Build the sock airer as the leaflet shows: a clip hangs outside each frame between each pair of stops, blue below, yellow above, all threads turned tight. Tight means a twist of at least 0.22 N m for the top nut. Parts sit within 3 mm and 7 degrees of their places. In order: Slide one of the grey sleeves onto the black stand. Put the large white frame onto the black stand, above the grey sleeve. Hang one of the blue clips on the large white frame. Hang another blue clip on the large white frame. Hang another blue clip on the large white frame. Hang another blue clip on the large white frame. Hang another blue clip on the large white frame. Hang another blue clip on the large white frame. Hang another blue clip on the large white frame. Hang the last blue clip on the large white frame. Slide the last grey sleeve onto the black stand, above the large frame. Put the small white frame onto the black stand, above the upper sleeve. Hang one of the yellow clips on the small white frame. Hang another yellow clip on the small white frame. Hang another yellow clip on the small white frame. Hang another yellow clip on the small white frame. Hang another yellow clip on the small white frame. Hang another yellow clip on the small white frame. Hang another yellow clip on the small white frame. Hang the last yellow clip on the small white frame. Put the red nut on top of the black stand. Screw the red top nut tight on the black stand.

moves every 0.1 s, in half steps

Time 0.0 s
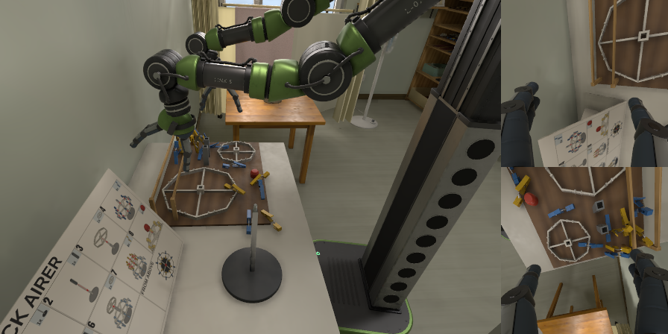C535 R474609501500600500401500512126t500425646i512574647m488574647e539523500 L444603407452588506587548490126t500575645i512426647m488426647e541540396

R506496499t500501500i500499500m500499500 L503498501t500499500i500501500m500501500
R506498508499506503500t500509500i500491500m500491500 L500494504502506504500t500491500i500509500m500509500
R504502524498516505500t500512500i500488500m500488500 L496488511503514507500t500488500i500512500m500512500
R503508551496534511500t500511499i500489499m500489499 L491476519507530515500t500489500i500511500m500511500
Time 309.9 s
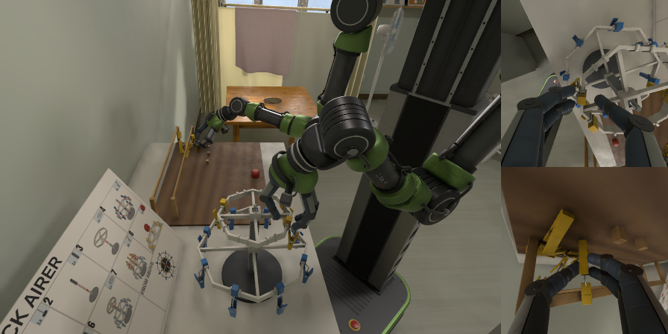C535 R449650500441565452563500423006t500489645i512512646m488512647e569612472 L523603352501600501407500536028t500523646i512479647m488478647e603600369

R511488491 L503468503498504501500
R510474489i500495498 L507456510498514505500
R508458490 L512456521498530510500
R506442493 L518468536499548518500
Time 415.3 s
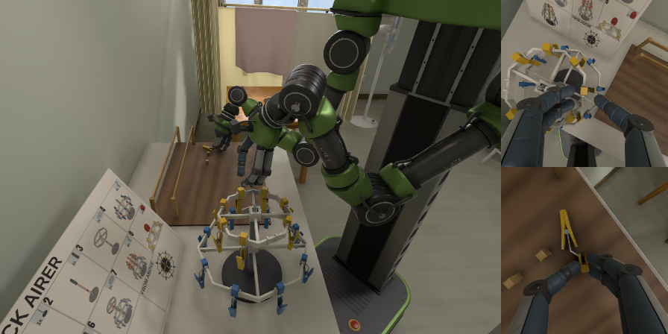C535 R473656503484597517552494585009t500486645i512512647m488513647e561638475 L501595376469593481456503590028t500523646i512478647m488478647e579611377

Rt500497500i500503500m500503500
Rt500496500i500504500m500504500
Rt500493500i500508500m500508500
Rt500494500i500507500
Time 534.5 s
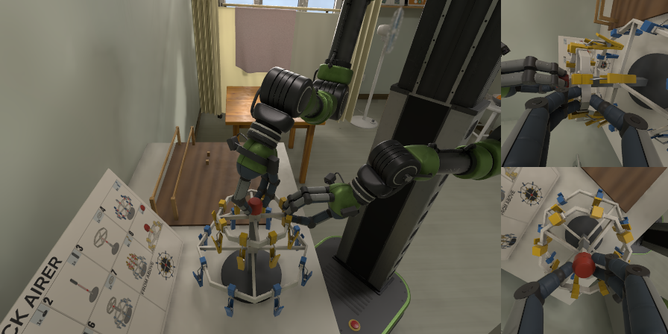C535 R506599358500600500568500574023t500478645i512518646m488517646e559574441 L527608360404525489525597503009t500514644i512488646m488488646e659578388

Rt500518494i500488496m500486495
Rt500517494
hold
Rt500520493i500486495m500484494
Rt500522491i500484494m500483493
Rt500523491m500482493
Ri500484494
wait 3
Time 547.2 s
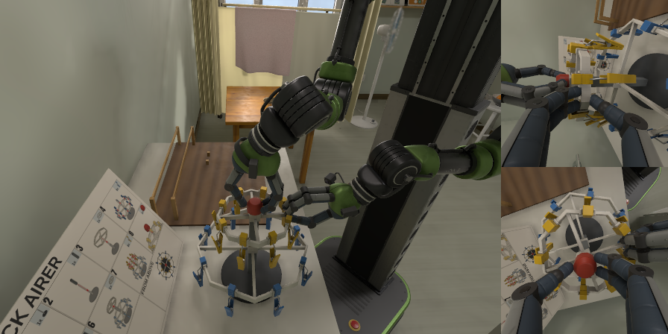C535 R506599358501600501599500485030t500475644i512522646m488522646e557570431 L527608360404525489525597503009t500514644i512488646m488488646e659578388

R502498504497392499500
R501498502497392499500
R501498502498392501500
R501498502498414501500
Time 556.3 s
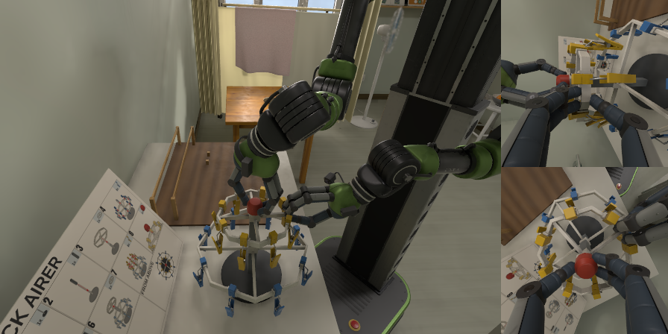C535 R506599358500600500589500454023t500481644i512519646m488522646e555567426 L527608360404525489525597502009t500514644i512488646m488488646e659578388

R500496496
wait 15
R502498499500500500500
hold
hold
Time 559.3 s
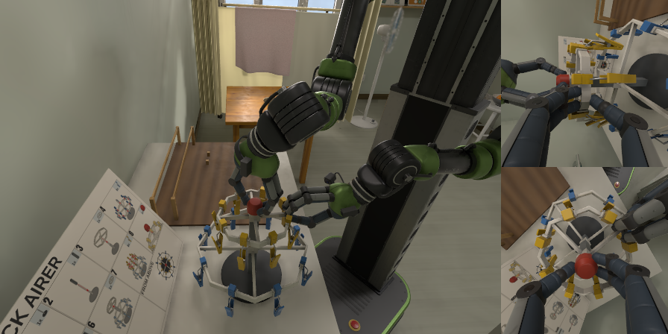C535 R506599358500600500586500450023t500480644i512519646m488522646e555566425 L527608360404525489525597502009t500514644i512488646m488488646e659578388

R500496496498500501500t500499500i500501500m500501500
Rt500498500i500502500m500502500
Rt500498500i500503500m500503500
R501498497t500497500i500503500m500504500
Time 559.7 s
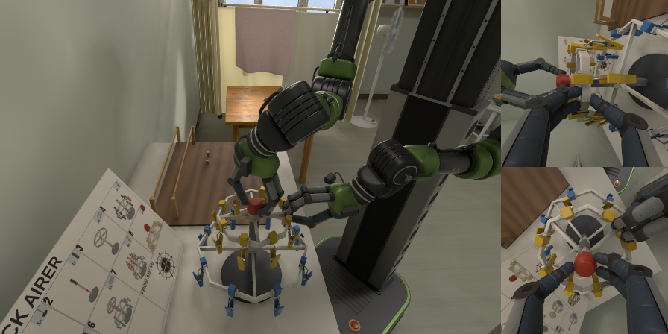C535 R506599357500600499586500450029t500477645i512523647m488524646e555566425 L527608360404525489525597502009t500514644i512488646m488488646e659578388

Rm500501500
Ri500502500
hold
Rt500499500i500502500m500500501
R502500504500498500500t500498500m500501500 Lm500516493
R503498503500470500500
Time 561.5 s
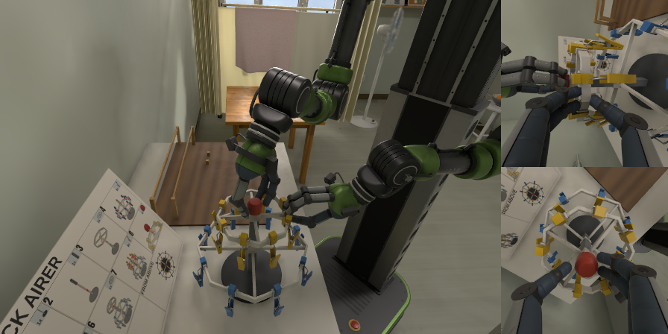C535 R506599357500600499568501574037t500472646i512526647m488526646e558574441 L527608360404525489525597503009t500514644i512488646m488488646e659578388

hold
Rt500506500i500494500m500495500
hold
R503498503t500506500m500495500
Rt500506499i500500499m500495500
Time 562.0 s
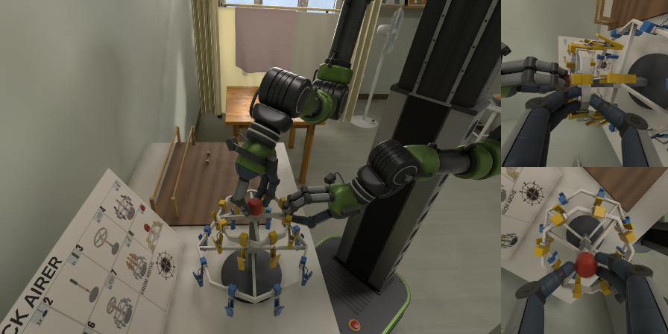C535 R506599357500600499568501574028t500478646i512523647m488522647e558574441 L527608360404525489525597503009t500514644i512488646m488488646e659578388

Rt500501499m500495500
Rt500503499i500497499m500499500
Rt500512496i500489497m500493497
Rt500517494i500485496m500489496
Rt500516494i500487497
Rt500517493i500486496m500489496
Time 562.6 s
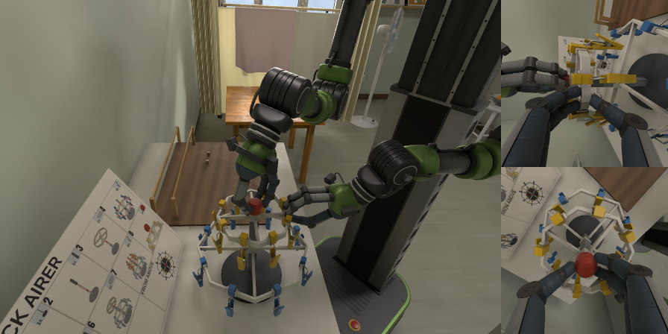C535 R506599357500600499568501574024t500480645i512522646m488520646e558574441 L527608360404525489525597503009t500514644i512488646m488488646e659578388

R501498502500512500500m500488496
R501498502500546500500t500517493
R503498501500582500500t500518492i500485495m500487495
R503498501501604502500t500520492i500483495m500486495
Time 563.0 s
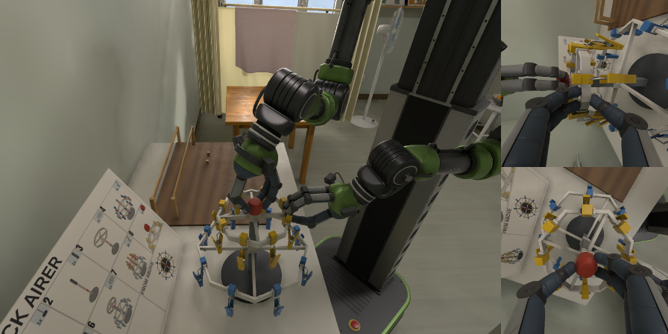C535 R506599357501600499587500550023t500480645i512521646m488520646e559573439 L527608360404525489525597503009t500514644i512488646m488488646e659578388

R503498501501612502500t500522491i500482494m500484494
R503498501499614503500t500523490i500481493m500484494
R503496501499616503500
R504498500501616502500
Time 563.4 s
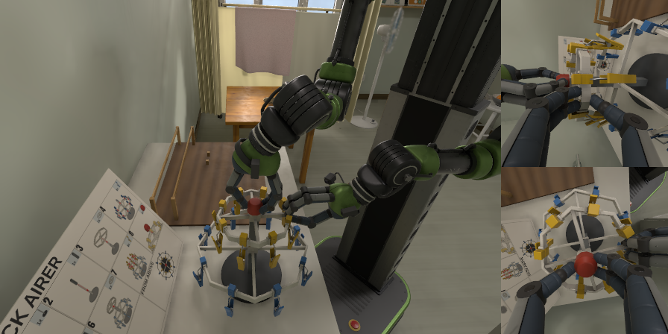C535 R506599357499600499599500485022t500480645i512521646m488519646e558570432 L527608360404525489525597503009t500514644i512488646m488488646e660578388

R504496500501604502500
R504496500503570501500
hold
hold
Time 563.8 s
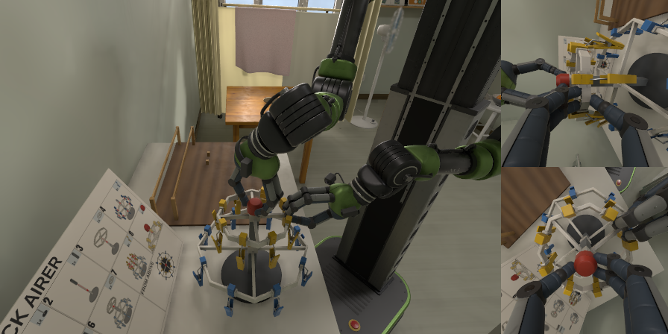C535 R506599357498600500586501449022t500480645i512521646m488518645e555566425 L527608360404525489525597503009t500514644i512488646m488488646e660578388

R503498503500498500500 L503498503500500500500
hold
hold
hold
hold
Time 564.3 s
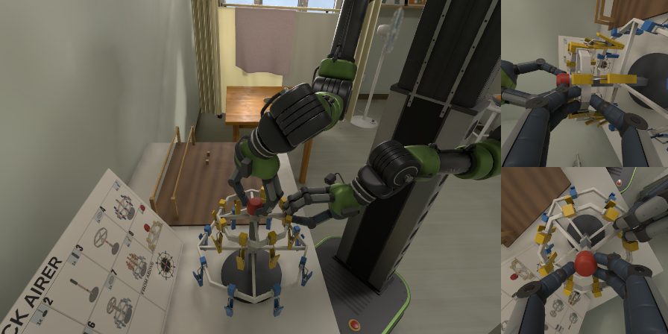C535 R506599357498600500587501450022t500480645i512521646m488518645e555566425 L527608360404525489525597503009t500514644i512488646m488488646e660578388

hold
R503498503500514500500
R503498503500526500500
R503496503500524500500
hold
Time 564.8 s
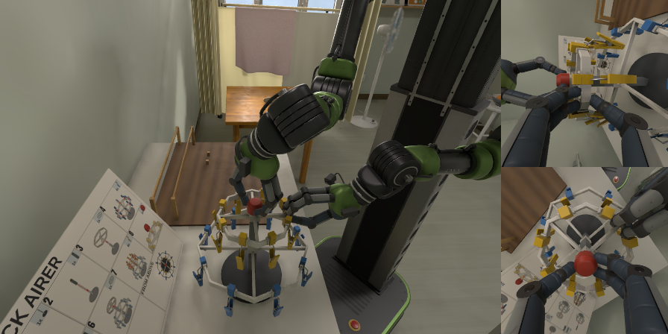C535 R505599357498600500581501442022t500480645i512521646m488518645e555566424 L527608359404525489525597503009t500514644i512488646m488488646e660578388

hold
hold
hold
hold
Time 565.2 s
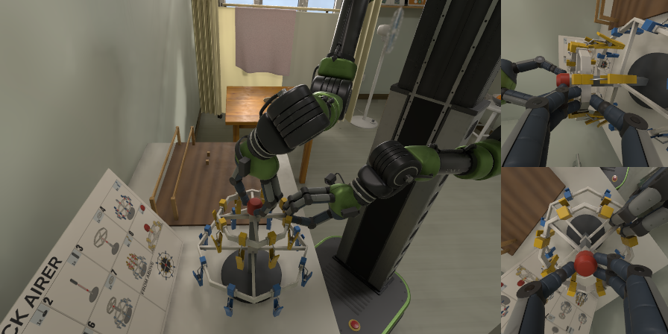C535 R505599357498600500580501441022t500480645i512521646m488518645e555565423 L527608359404525489525597503009t500514644i512488646m488488646e660578388

hold
hold
hold
hold
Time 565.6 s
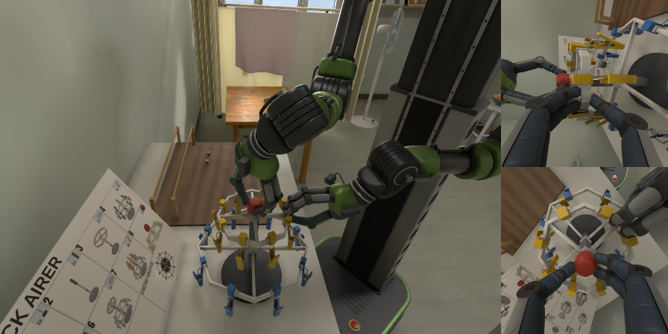C535 R505599357498600500580501440022t500480645i512521646m488518645e555565423 L527608359404525489525597503009t500514644i512488646m488488646e660578388

hold
hold
hold
hold
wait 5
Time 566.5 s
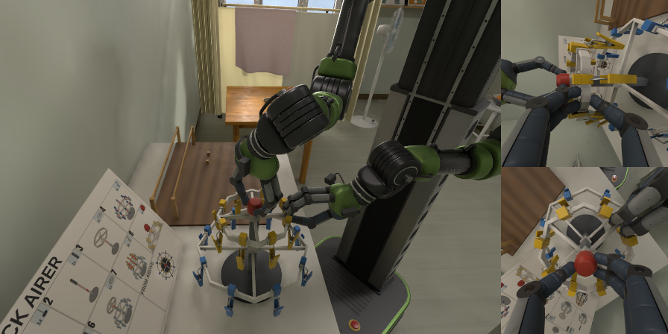C535 R505599357498600500580501440022t500480645i512521646m488518645e555565423 L527608360404525489525597503009t500514644i512488646m488488646e660578388

Rt500516494i500487496m500490497
Rt500505498i500496499m500497499
Rt500499500i500501500m500501500
Rt500498500i500502500m500502500
Rt500497500i500503500m500503500
Rt500496500i500504500m500505500
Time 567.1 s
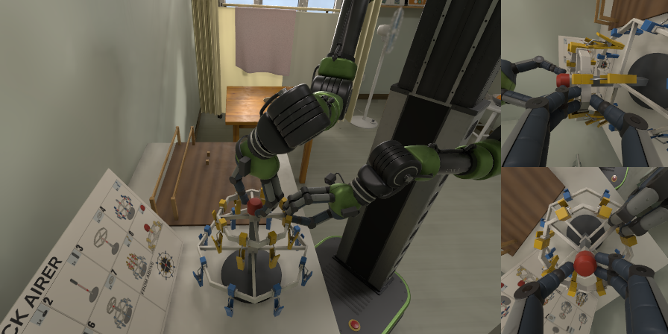C535 R506599357498600500580501440029t500476645i512524646m488521646e555565423 L527608360404525489525597503009t500514644i512488646m488488646e660578388

Rt500488500i500510500m500511500
Rt500490500i500508500m500510501
Rm500508501
hold
Ri500501500
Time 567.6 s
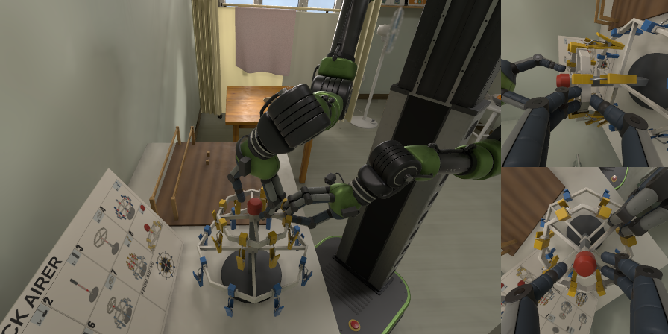C535 R506599357498600500580501440049t500466645i512532646m488532647e555565423 L527608360404525489525597503009t500514644i512488646m488488646e660578388

hold
R503496501
R505486498499494503500
R512468492499484507500
R520442487497472512500
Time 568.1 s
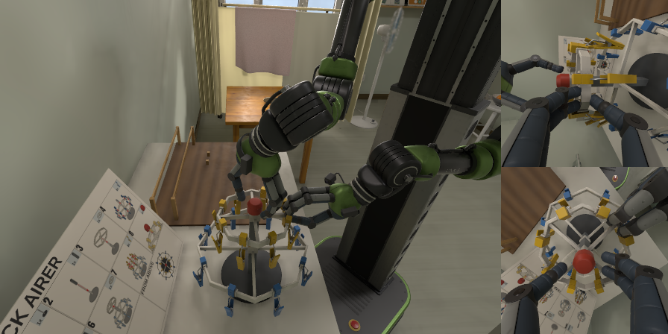C535 R506598357498600500581502441050t500466645i512533646m488533647e555565423 L527608360404525489525597503009t500514644i512488646m488488646e660578388

R529420482497462519500
R532406479499456522500
R532406479501456522500
R527422481502464519500
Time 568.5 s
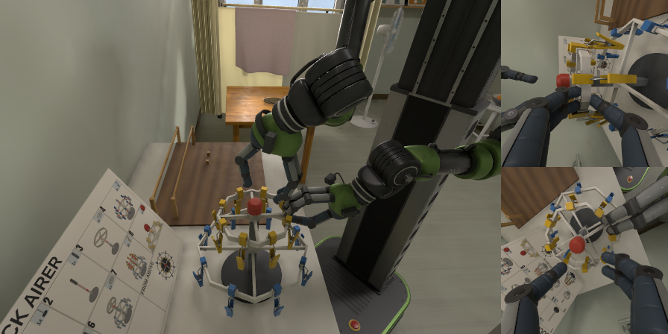C535 R510584353487599497591511461050t500466645i512533646m488533647e560566423 L527608360404525489525597503009t500514644i512488646m488488646e660578388

R518444487499476513500
R511470495499486507500
hold
R503496503501498502500
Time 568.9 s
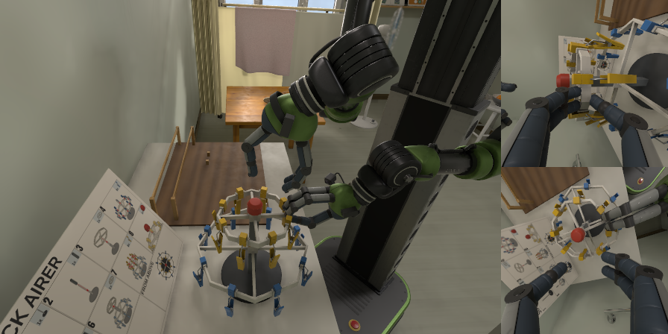C535 R513575351480598495595518475050t500466645i512533646m488533647e561566422 L527608360404525489525597503009t500514644i512488646m488488646e659578388

hold
hold
hold
hold
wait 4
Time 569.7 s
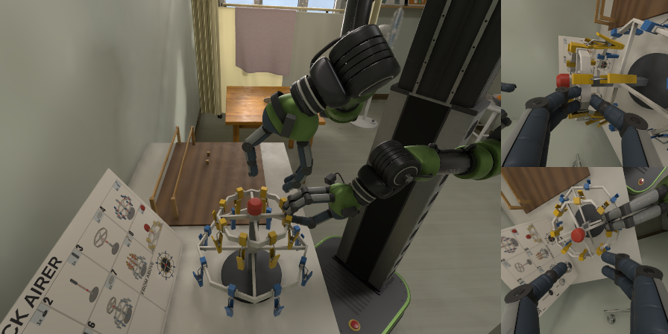C535 R513575351480598495595518475050t500466645i512533646m488533647e562566422 L527608360404525489525597503009t500514644i512488646m488488646e660578388

hold
hold
hold
hold
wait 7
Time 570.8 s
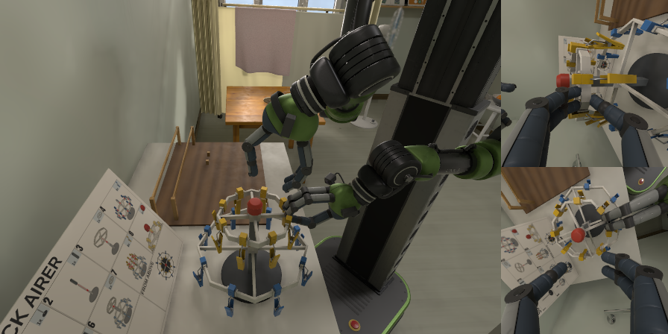C535 R513575351480598495595518475050t500466645i512533646m488533647e562566422 L527608360404525489525597503009t500514644i512488646m488488646e660578388

hold
L502498504
L502498504500498500500
hold
hold
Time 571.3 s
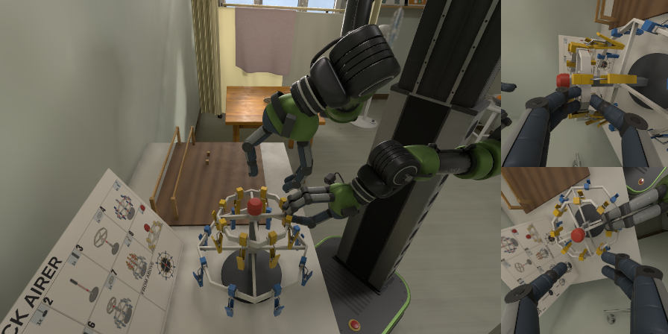C535 R513575351480598495595518475050t500466645i512533646m488533647e562566422 L527608360404525488525597503009t500514644i512488646m488488646e660578388

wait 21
Lt500489495i500510496m500508497
Lt500499500i500501500m500501500
Lt500501500i500499500m500499500
Lt500502500i500497500m500497500
Lt500503500i500496500m500496500
Lt500507500i500491500m500492500
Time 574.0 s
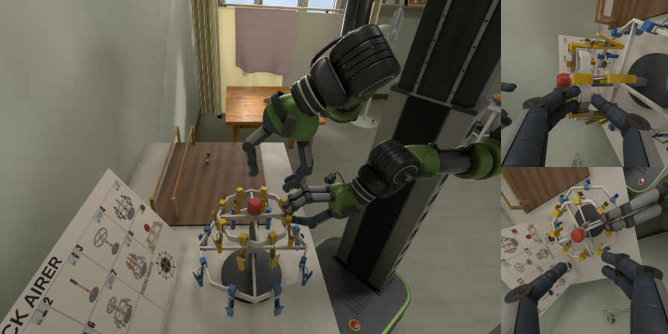C535 R513575351480598495595518475050t500466645i512533646m488533647e562566422 L527608360404525488525597503015t500518645i512485646m488485646e660578388

Lt500509500i500489500m500490500
Lt500506500i500492500
hold
hold
L505498502
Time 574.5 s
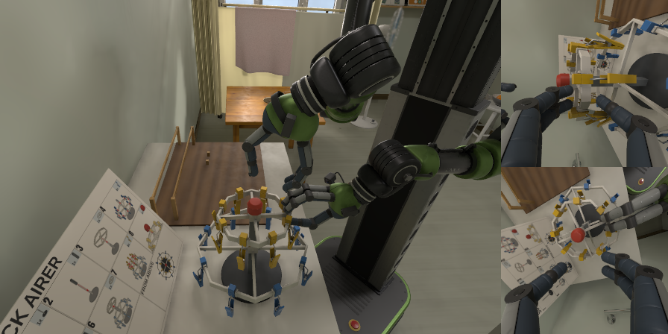C535 R513575351480598495595518475050t500466645i512533646m488533647e562566422 L527608360404525488525597503033t500526645i512475646m488476646e660578388

L515496504
L529492507
L546486510
L560482511
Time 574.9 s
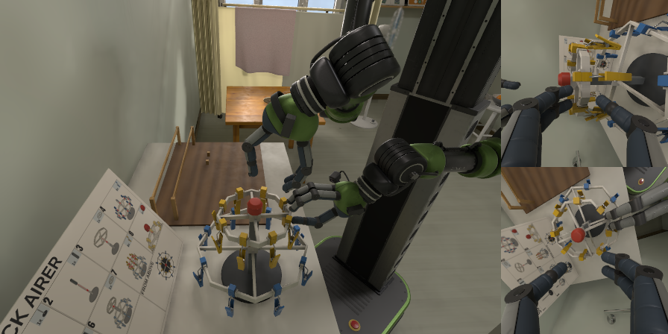C535 R513575351480598495595518475050t500466645i512533646m488533647e562566422 L531607360404525488525597503033t500526645i512475646m488475646e664578389

L568480511
L563482509m500500501
L550486508
L531490506
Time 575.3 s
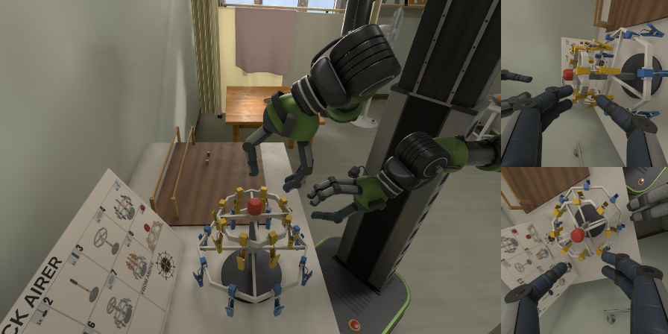C535 R513575351480598495595518475050t500466645i512533646m488533647e561566422 L542604362404525488525597503033t500526645i512475646m488475647e673575393

hold
L505498502
hold
hold
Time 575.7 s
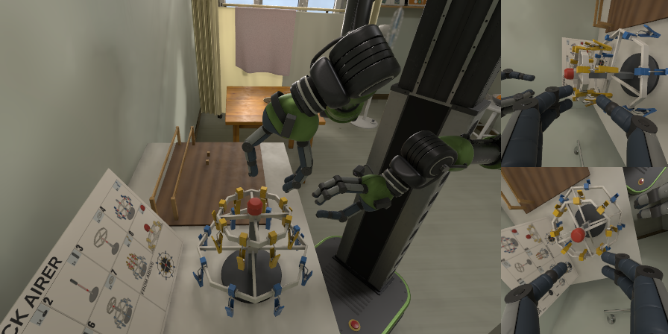C535 R513575351480598495595518475050t500466645i512533646m488533647e561566422 L544603362404525488525597503033t500526645i512475646m488475647e675574394

L502498504
hold
hold
L500498504
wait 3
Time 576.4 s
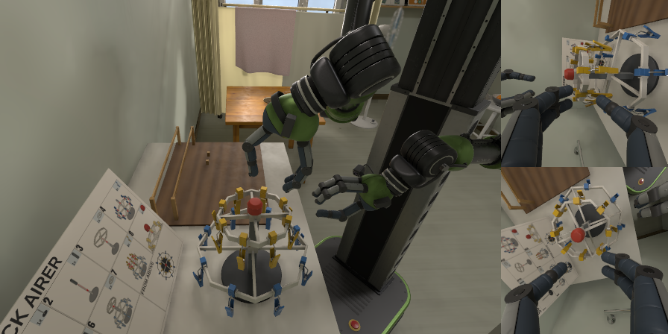C535 R513575351480598495595518475050t500466645i512533646m488533647e561566422 L544603362404525488525597503033t500526645i512475646m488475647e675574393

L487504501
L471508498
L447514495499502498500
L431520492499504498500
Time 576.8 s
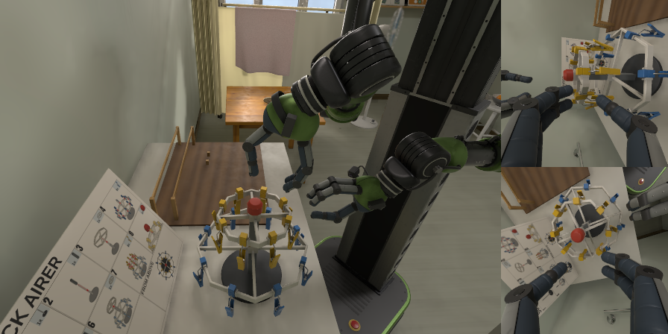C535 R513575351480598495595518475050t500466645i512533646m488533647e561566422 L540604362404525488525597503033t500526645i512475646m488475647e671576392

L431520492
L440516494
L459510497500502500500
L476504500
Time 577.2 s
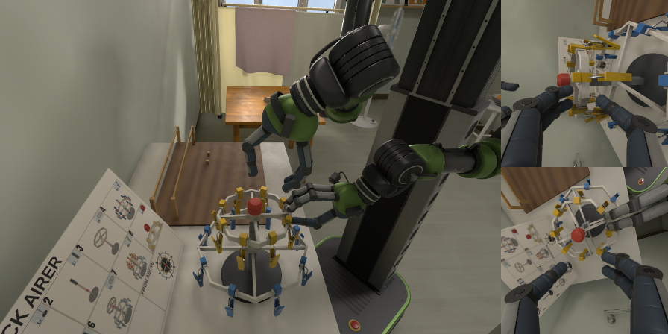C535 R513575351480598495595518475050t500466645i512533646m488533647e561566422 L529607360404526490526597502033t500526645i512475646m488475647e661578389

L490502502
hold
hold
hold
hold
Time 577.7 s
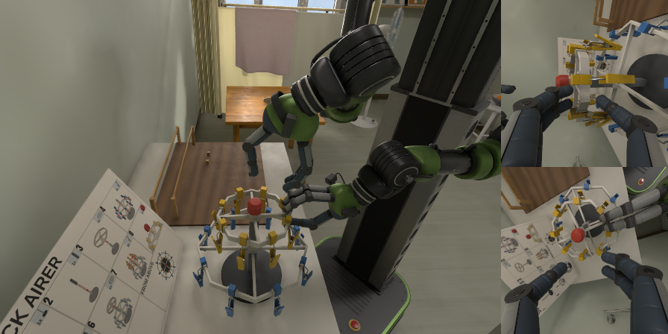C535 R513575351480598495595518475050t500466645i512533646m488533647e562566422 L527608360404526491526597502033t500526645i512475646m488475647e659578388

hold
L501498502t500496501i500504501m500506500
hold
Lt500495500i500505500m500506500
Lt500494500i500506500m500506500
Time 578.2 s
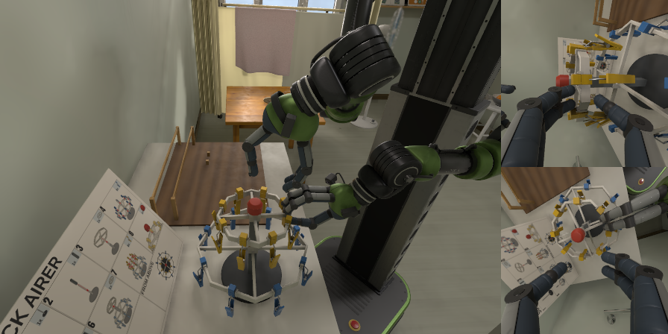C535 R513575351480598495595518475050t500466645i512533646m488533647e562566422 L527608360404526491526597502026t500522646i512478647m488480647e659578388

Lt500494500i500506500m500506500
Lt500495500i500506500m500506500
Lt500494500i500506500m500506500
Lt500494500i500501500m500501500
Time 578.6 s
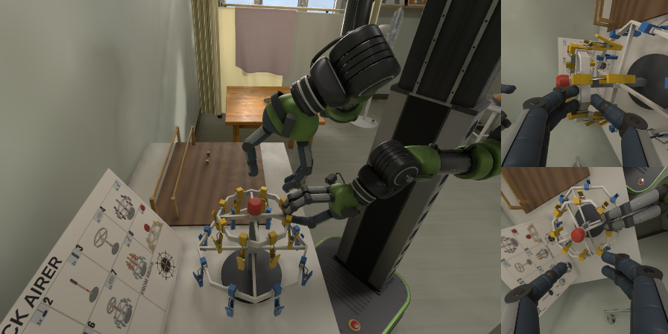C535 R513575351480598495595518475050t500466645i512533646m488533647e561566422 L527608360404526491526597502014t500516646i512484647m488486647e659578388

Lt500496498i500503498m500503498
Lt500492496i500507497m500508497
Lt500488494i500511496m500512495
hold
Lt500488495i500510497m500511496
